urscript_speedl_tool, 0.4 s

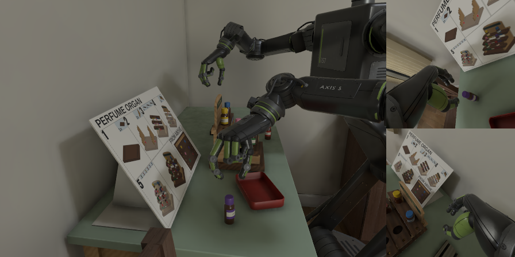R 74 153 1029, 4 98 -20, -97 0 -22, 32, tips 15 23 124, 24 70 126, 6 70 126, -10 40 66, -21 39 60. L 72 279 518, -13 95 -29, 94 21 26, 40, tips 15 -19 124, 24 -75 125, 6 -75 125, -10 -40 66, -22 -39 59. Base. Camera 1185, -1 31 95, 100 4 0

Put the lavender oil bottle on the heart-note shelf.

speedl(in_tool([0.000, 0.000, 0.000, 0.00, 0.00, 0.00]), a=5) # right
rq_move(171) # right
set_thumb([0.000, 0.000, 0.000]) # right
set_index([0.000, 0.000, 0.000]) # right
set_middle([0.000, 0.000, 0.000]) # right
set_ring([0.000, 0.000, 0.000]) # right
set_little([0.000, 0.000, 0.000]) # right
speedl(in_tool([0.005, 0.003, 0.049, -0.02, -0.02, -0.05]), a=5) # left
rq_move(147) # left
set_thumb([0.000, 0.000, 0.000]) # left
set_index([0.000, 0.000, 0.000]) # left
set_middle([0.000, 0.000, 0.000]) # left
set_ring([0.000, 0.000, 0.000]) # left
set_little([0.000, 0.000, 0.000]) # left
set_base([0.000, 0.000, 0.000])
